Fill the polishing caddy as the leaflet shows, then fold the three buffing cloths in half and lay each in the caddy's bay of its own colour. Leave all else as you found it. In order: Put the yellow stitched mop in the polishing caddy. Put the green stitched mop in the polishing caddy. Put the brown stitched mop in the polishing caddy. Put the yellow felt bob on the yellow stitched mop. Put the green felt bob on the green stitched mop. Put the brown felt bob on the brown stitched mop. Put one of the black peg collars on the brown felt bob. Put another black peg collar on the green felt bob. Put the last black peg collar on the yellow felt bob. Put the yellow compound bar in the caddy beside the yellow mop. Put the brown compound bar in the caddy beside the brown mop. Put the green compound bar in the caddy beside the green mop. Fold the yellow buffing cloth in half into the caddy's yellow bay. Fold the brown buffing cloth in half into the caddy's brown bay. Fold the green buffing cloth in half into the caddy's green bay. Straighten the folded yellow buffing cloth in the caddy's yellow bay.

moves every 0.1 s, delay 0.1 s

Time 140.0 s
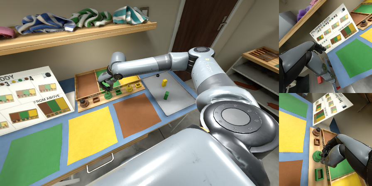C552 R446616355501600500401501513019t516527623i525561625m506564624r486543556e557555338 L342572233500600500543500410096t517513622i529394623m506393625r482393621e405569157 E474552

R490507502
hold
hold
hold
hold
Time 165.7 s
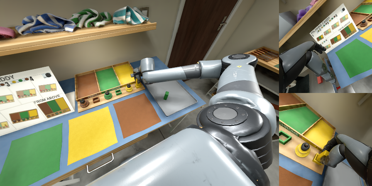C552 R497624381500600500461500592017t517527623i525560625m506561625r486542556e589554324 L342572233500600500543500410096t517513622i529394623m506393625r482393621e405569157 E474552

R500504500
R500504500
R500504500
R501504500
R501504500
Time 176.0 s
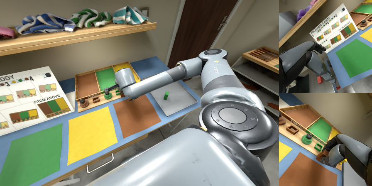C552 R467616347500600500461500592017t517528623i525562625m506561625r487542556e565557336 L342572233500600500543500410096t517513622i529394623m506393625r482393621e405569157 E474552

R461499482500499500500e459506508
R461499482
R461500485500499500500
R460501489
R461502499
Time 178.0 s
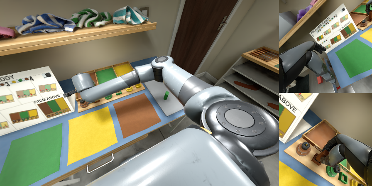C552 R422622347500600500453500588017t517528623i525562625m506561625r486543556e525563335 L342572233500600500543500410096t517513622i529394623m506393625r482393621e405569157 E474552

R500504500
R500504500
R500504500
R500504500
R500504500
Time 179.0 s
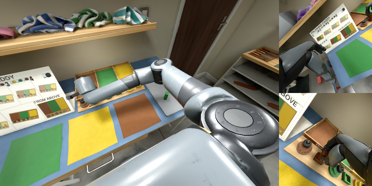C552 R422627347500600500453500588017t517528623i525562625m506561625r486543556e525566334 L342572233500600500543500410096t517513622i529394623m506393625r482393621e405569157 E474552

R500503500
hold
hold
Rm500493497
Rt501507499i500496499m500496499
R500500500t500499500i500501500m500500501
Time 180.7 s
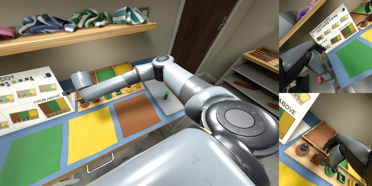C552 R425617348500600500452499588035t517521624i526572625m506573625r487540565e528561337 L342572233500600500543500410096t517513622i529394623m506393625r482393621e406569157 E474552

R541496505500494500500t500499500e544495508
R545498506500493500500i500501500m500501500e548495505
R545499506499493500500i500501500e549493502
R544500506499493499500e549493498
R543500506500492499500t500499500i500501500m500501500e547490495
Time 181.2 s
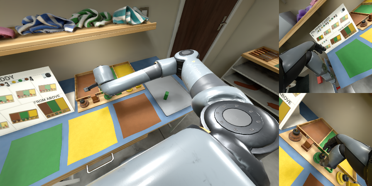C552 R445615350499600500442499581037t516520624i526573625m506574625r487540566e548558339 L342572233500600500543500410096t517513622i529394623m506393625r482393621e405569157 E474552

R543499506500492500500
R544500506500493500500t500499500i500501500
R545499506500493499500
R544499506499493499500t500499500i500501500m500501500
R543500506499493500500
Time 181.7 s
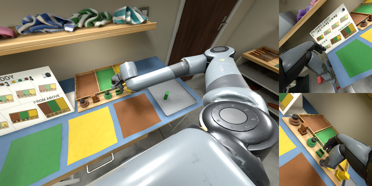C552 R470615353500600500431500572039t516519624i526575625m506574625r487540566e574552333 L342572233500600500543500410096t517513622i529394623m506393625r482393621e405569157 E474552

R543500506500493500500t500498500i500501500m500502500e537477476
R544499505500493500500e534476473
R544499505500493500500i500501500e531478471
R544501505499493499500
R544500505499493499500i500501500
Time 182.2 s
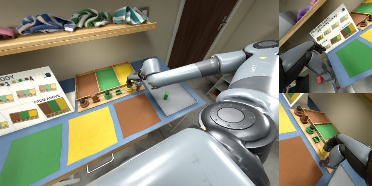C552 R496615357500600500421500561042t516517624i526576625m506576625r487540566e598538316 L342572233500600500543500410096t517513622i529394623m506393625r482393621e405569157 E474552

R544500503500493500500
R544500500500493500500
R544501496500492500500
R544502494500492499500
R544502494500492499500
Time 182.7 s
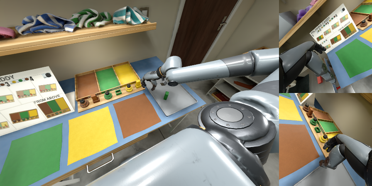C552 R521615356500600501413499550043t516517624i526577625m506576625r487540566e607527298 L342572233500600500543500410096t517513622i529394623m506393625r482393621e405569157 E474552

R543502494499492499500
R544502494499492499500
R542503494499492500500
R539505494500492500500
R528513496
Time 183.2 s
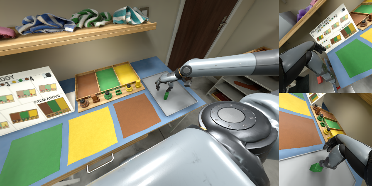C552 R542616353499600500408499538043t516517624i526577625m506576625r487540566e610522286 L342572233500600500543500410096t517513622i529394623m506393625r482393621e405569157 E474552

R515522498499497499500
R505524499
R501519500
R500514500
R501510500
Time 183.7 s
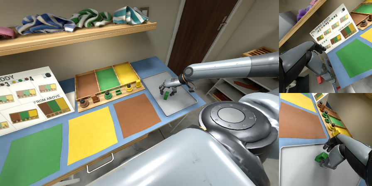C552 R548627351500600500406500535043t516517624i526577625m506576625r487540566e610524288 L342572233500600500543500410096t517513622i529394623m506393625r482393621e405569157 E474552

R500507500
R500505500
R500503500
hold
hold
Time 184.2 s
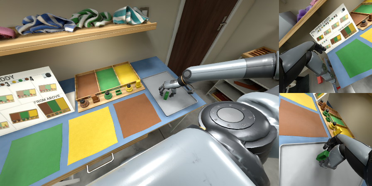C552 R548629352500600500406500535043t516517624i526577625m506576625r487540566e609524290 L342572233500600500543500410096t517513622i529394623m506393625r482393621e405569157 E474552

Rt500502500i500498500m500497500
Rt500505500i499494500m500494500
hold
Rt500505500i499494500m500494500
Rt500504500i499494500m500494500
Rt500504500i499494500m500494500
Rt500504500i499494500m500494500
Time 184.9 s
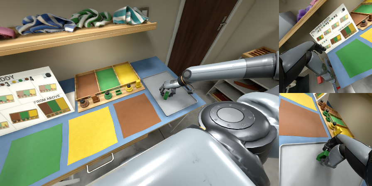C552 R548629352500600500406500535027t516524624i525568625m506567625r487540566e609524290 L342572233500600500543500410096t517513622i529394623m506393625r482393621e405569157 E474552

Rt500504500i499494500m500494500
Rt500504500i499494500m500494500
Rt501500500m500498499
Rt501506499i500497499m500497498
Rt501513497i500495498m500495497r500500497
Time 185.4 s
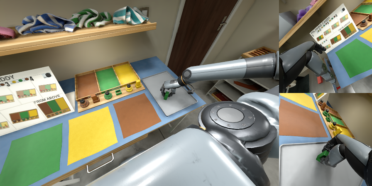C552 R548629352500600500406500535020t516525624i525561625m506561625r487540566e609524290 L342572233500600500543500410096t517513622i529394623m506393625r482393621e405569157 E474552

Rt502518495i499493497m500493497
Rr500500497
Rt502517495i499491497m500492497r500500497
R500500500m500491497r500500497
Rr500500497
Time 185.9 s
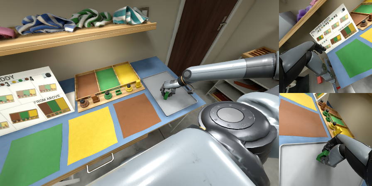C552 R548629352500600500406500535017t517528623i525561625m506561625r487540562e609524290 L342572233500600500543500410096t517513622i529394623m506393625r482393621e405569157 E474552

hold
R500495500r500501497
R500489500
R498482500
R494476500500501500500r500501498e503497487
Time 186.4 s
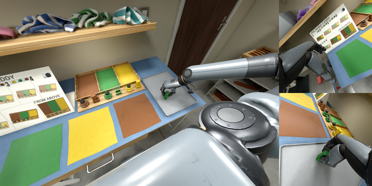C552 R548626351500600500406501535017t517528623i525561625m506561625r487541558e610523287 L342572233500600500543500410096t517513622i529394623m506393625r482393621e405569157 E474552

R484480500500505500500
R472488501500509500500
R464494502500511500500
R460496502500511500500
R459497500500511501500
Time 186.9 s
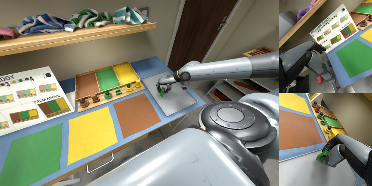C552 R535619352501600500412501547017t517528623i525561625m506561625r487542556e609523290 L342572233500600500543500410096t517513622i529394623m506393625r482393621e405569157 E474552

R459497500500512501500
R459497500501512501500
R458497501501512501500
R459497502501512501500
R459496502500512501500
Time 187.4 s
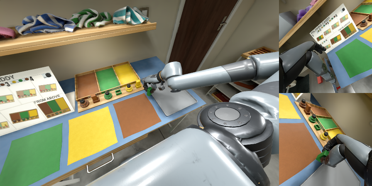C552 R514618352500600500422501563017t517528623i525561625m506561625r487542556e606531302 L342572233500600500543500410096t517513622i529394623m506393625r482393621e405569157 E474552

R460496501500511501500
R460496501500511500500e474522534
R460497502501511500500e469519534
R460499503501511500500e468521532
R461500507500511500500e465521530
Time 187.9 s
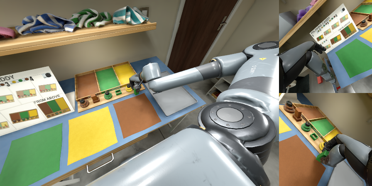C552 R492616354500600500437500578017t517528623i525561625m506561625r487542556e594542320 L342572233500600500543500410096t517513622i529394623m506393625r482393621e405569157 E474552

R461501510500510500500e461519526
R462503513500509500500t501516495r500501500e459517523
R463504514500509501500e459516519
R466504514500508501500
R470504512501506500500
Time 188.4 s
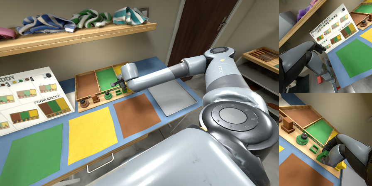C552 R469618360499600499455500589017t516528623i525561625m506561625r486543556e569554335 L342572233500600500543500410096t517513622i529394623m506393625r482393621e405569157 E474552

R477505510501504500500
R485506507
R493504504
hold
hold
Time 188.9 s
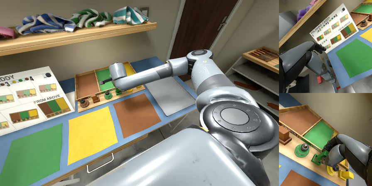C552 R460620364500600500459500591017t516528623i525561625m506561625r486543556e561557337 L342572233500600500543500410096t517513622i529394623m506393625r482393621e405569157 E474552

hold
R500501500500499500500
R499503500500497500500
R499505500
R500505500
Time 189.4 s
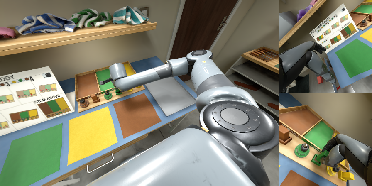C552 R460621364500600500457500590017t516528623i525561625m506561625r486543556e561558337 L342572233500600500543500410096t517513622i529394623m506393625r482393621e405569157 E474552

R500504500
R500504500
R500504499
R500504499
R500504500
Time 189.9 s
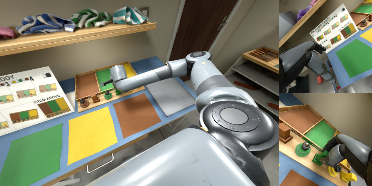C552 R460624364500600500457500590017t516528623i525561625m506561625r486543556e561559337 L342572233500600500543500410096t517513622i529394623m506393625r482393621e405569157 E474552

R500505500
R500505500
R500504500
R500503500
R500504500
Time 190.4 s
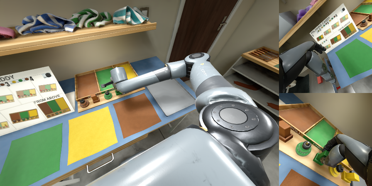C552 R459626364500600500457500590017t516528623i525561625m506561625r486543556e560560337 L342572233500600500543500410096t517513622i529394623m506393625r482393621e405569157 E474552

R501504500
R501504500
hold
R500501500
hold
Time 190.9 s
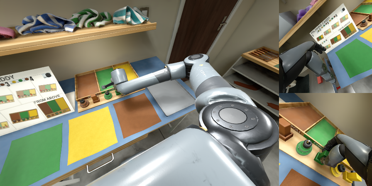C552 R460628364500600500457500590017t516528623i525561625m506561625r486543556e560561337 L342572233500600500543500410096t517513622i529394623m506393625r482393621e405569157 E474552

hold
Rt500510498i500495499m500495498
Rt500502500i500499500m500499500
R500499500t500499500i500501500m500501500
Rt500499500i500502500m500502500
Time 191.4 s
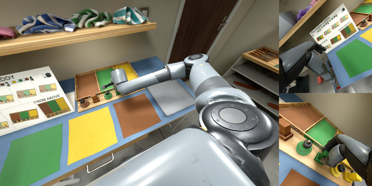C552 R459628364500600500457500590019t516526624i525562625m506561625r486543556e560561337 L342572233500600500543500410096t517513622i529394623m506393625r482393621e405569157 E474552

Rt500499500i500502500m500502500
Rt500498500i500503500m500503500
Rt500493500i501509500m500510500r500499503
R501496500r500498506
R501492500t501496500r500497507
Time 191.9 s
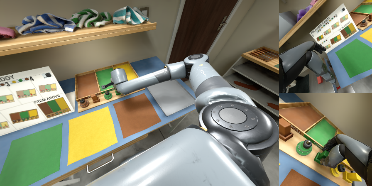C552 R459628364500600500457500590030t516522624i525568625m506569625r487542558e560561337 L342572233500600500543500410096t517513622i529394623m506393625r482393621e405569157 E474552

R500486500t501501500m500502499r500499506e500488502
R500481499r500500504e500487502
R500479499t500497500i500505500m500504500r500500503
R500479500t500499500i500502500m500501500
R500483500t500494500i501506500m500506500
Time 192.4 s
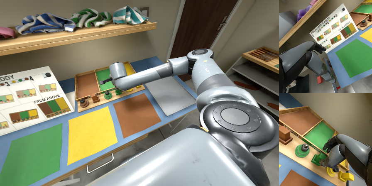C552 R460618364500600500457500590040t517519624i526575625m506575625r487540566e561555337 L342572233500600500543500410096t517513622i529394623m506393625r482393621e405569157 E474552

R500488500t500496500
R500494500
hold
hold
hold
B492500500
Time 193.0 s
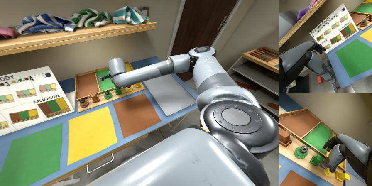C552 R460614364500600500457500590048t517515624i526579625m506579625r487540566e561554337 L342572233500600500543500410096t517513622i529394623m506393625r482393621e405569157 E474552

B477500500
B462500499
B454500499
B454500499
B462500500
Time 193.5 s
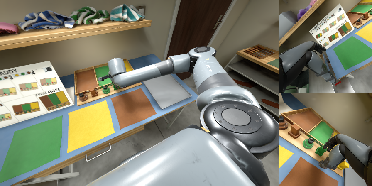C551 R459614365500600500457500590048t517515624i526579625m506579625r487540566e560554340 L342572233500600500543500410096t517513622i529394623m506393625r482393621e404569160 E474552

B477500500
hold
hold
hold
hold
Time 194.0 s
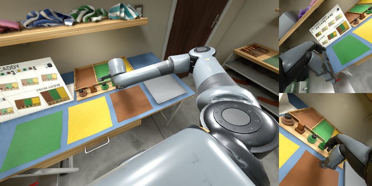C552 R460615364500600500457500590048t517515624i526579625m506579625r487540566e562554336 L342572233500600500543500410096t517513622i529394623m506393625r482393621e406569156 E474552

hold
hold
hold
hold
hold
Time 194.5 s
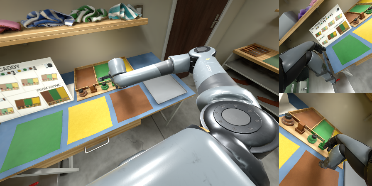C552 R460615364500600500457500590048t517515624i526579625m506579625r487540566e562554337 L342572233500600500543500410096t517513622i529394623m506393625r482393621e405569157 E474552

hold
E507499
E530497
E562494
E590491
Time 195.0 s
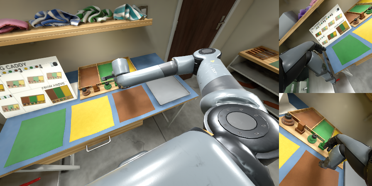C551 R474615368500600500466500594048t517515624i526579625m506579625r487540566e572554330 L343572250500600500533500406096t517513622i529394623m506393625r482393621e398569167 E480551

E600490
E589491
E560494
hold
hold
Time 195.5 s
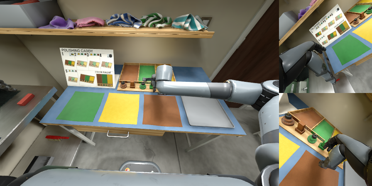C549 R529615366500600500507500600048t517515624i526579625m506579625r487540566e605555292 L362573311500600500493500400096t517513622i529394623m506393625r482393621e379570213 E504549

hold
hold
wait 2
R498500498 L505503502r500501500
R494501497 L512507505t500498501i500502501m500503500r500503500
R490502495500499500500 L520511508500501500500t500494502i500503501m500502500
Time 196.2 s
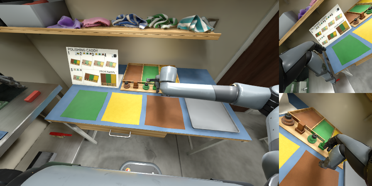C548 R531615365500600500509500600048t517515624i526579625m506579625r487540566e605555291 L365574314500600500491500400096t517513622i529394623m506393625r482394621e379571215 E505549

R487503492 L526515511500502500500t500498501i500502501m500502500
R485503491500499500500 L531518513500502500500t500496501i500504501m500501500r500503500
R484503490500499500500 L534520514t500490502i499508502m500504500r500505500
R482504490500498500500 L536521515500502500500t500497500i500501500m500502500r500502500
R482504490 L536521515t500497500i500500499m500505500r500505500
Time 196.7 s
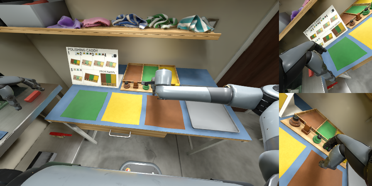C548 R523617361500600500507500600048t517515624i526579625m506579625r487540566e601558294 L380583320500600500489500401086t517504624i528405627m506397625r483399621e379572215 E505549

R482504490500499500500 L536520515500502499500i500497498m500505500e496494505
R483503490500499500500 L535520515t500497500i500497498m500505500r500505500
R483503490500498500500e490501507 L535521515501502500500i500496498m500505500r500504500
R483503490 L536520515501502500500t500496500i500499498m500505500r500505500
R482503489500499500500 L536520515t500497500i500501498m500505500
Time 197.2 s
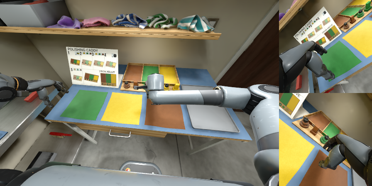C548 R513619356500600501504499600048t517515624i526579625m506579625r487540566e596560298 L400594329500600500485500401079t517501624i528406627m506404624r483405621e377568221 E505549

R482504490500499500500 L535520515500502500500t500494500i500497499m500502500r500501500
R482504490499498500500 L536521515t499500500i501495499m500502500r500502500
R483504490 L535520515501502499500t500497500i500501499m500505500r500505500
R483503490500499500500 L535520515501502499500t500497500i499509499
R483503490 L536520515500502499500i499510499m500505500r500505500
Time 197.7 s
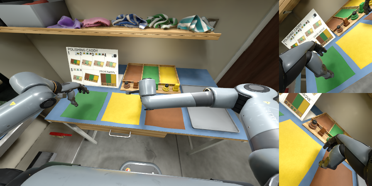C549 R503621350500600500502500600048t517515624i526579625m506579625r487540566e590563301 L419606337500600500482500402072t517497624i528406625m506410624r484411621e373562234 E505549

R483505490500498500500 L536521516t500497500i500504500m500505500r500504500
R485506491e494504503 L536521516500501500500t500497500i499505500m500505500r500505500e500486541
R488509493e490503504 L534520515501502500500i499506500m500505500r500504500e503506538
R490511495500499500500 L533520516501502499500t500497500i500505500m500505500r500505500e507529534
R494514497 L532522515t500497500i500505500m500504500e511544529
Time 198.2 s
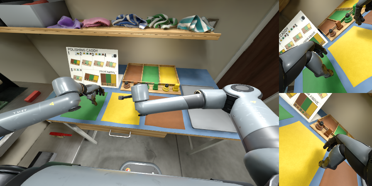C549 R495625345500600500499500600048t517515624i526579625m506579625r487540566e584566303 L438617345499600500479500402058t517492624i527417625m506418625r484418621e373561255 E505549

R497517498 L529524513500501499500t500497500i500504500
R499518499 L520527508t500497500
R500516499 L509529503t499496500
R500512499 L502525500t500497500i500502500m500501500
R500508499 L500518500t500490499i500506500m500503500
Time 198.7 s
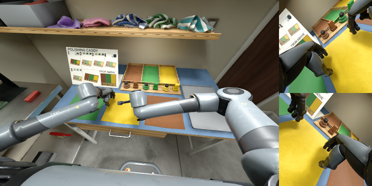C549 R494633345500600500499500600048t517515624i526579625m506579625r487540566e583569302 L449630350500600499477499403050t517488624i526421625m506421625r484420621e378577262 E505549

R500504500 L500509500t500498500i500501500m500501500
Lt500501500i500498500m500499500
hold
Lt500502500
R500500500
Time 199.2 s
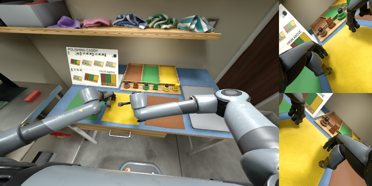C548 R494635345500600500499500600048t517515624i526579625m506579625r487540566e583571302 L449635350500600500477500403047t517485624i526421625m506421625r484420621e380580262 E505549

R500503500 L500503500
R500506500 L500506500
R500508500 L500508500
R500508500 L499507500
L499504500
